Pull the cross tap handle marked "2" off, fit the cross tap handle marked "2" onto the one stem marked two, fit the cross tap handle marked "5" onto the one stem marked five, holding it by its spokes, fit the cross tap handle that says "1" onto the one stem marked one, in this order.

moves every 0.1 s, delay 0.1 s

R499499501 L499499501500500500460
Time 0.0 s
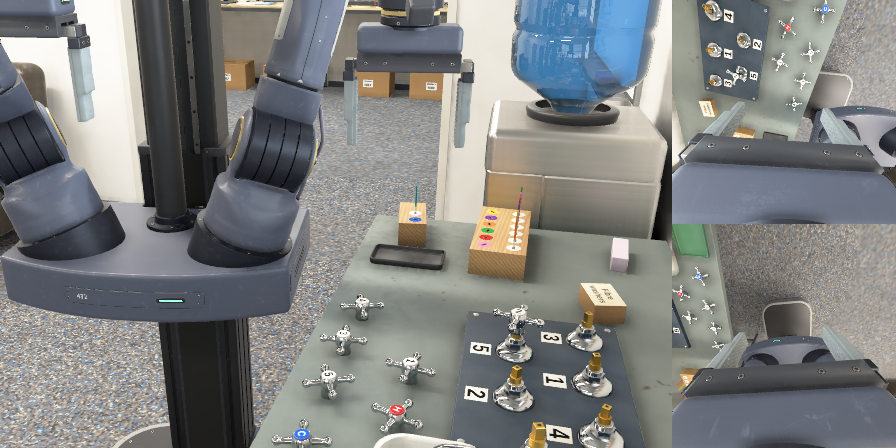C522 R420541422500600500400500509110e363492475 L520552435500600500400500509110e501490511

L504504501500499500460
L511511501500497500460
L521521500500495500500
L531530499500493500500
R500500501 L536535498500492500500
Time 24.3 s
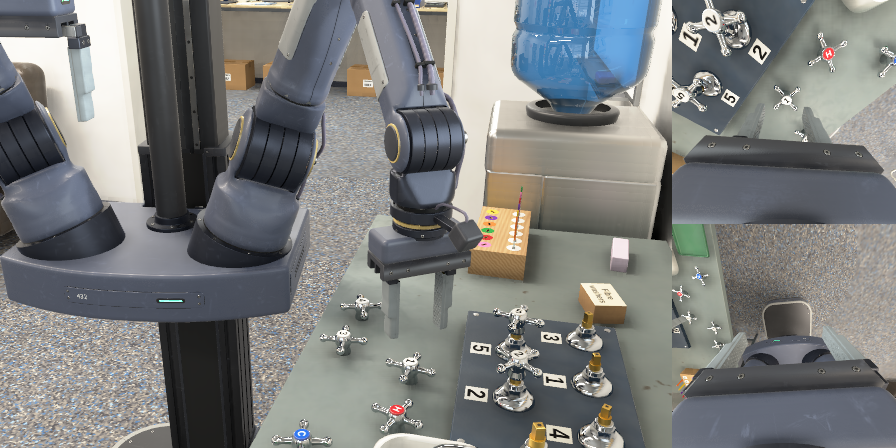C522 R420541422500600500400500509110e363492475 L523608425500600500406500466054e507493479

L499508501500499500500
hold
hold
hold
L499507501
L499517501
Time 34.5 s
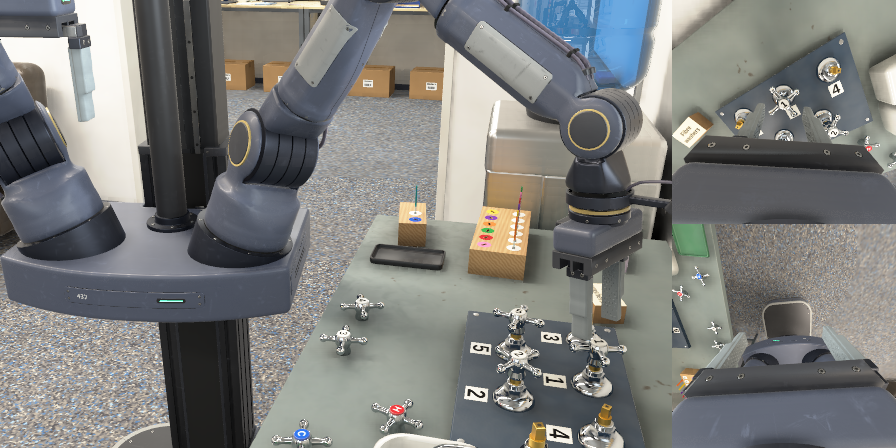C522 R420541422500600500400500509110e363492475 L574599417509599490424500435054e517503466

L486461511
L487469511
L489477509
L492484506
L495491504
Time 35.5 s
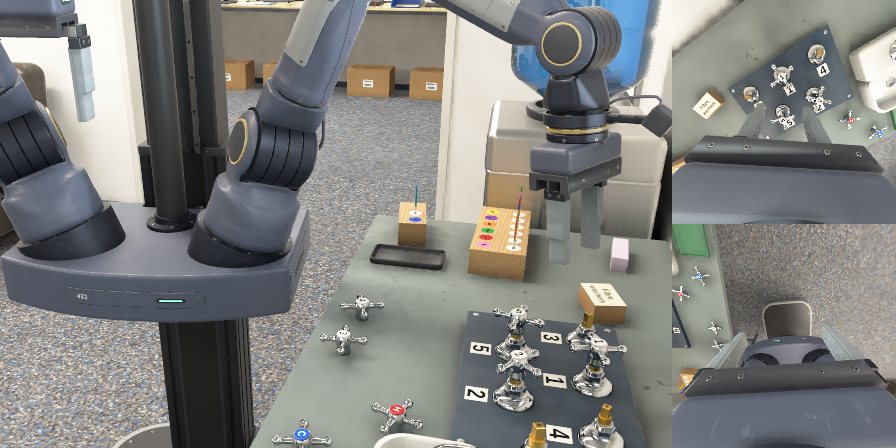C522 R420541422500600500400500509110e363492475 L568580422509599490424500435054e510494479

hold
hold
hold
hold
hold
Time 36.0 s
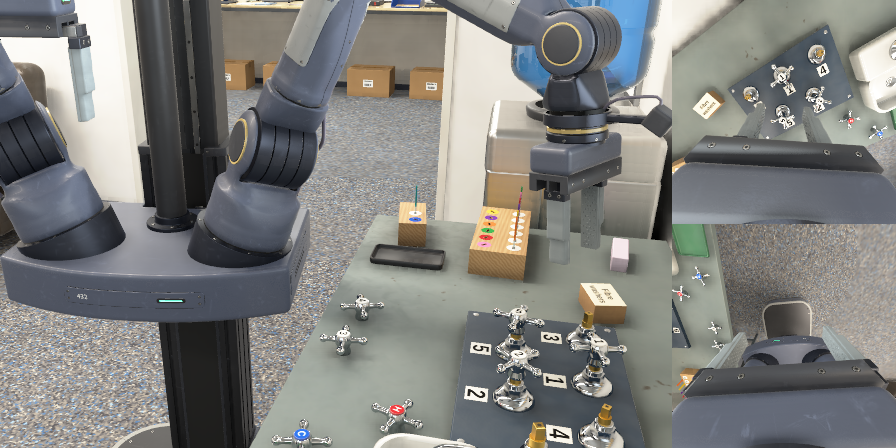C522 R420541422500600500400500509110e363492475 L568580422509599490424500435054e510494479

done
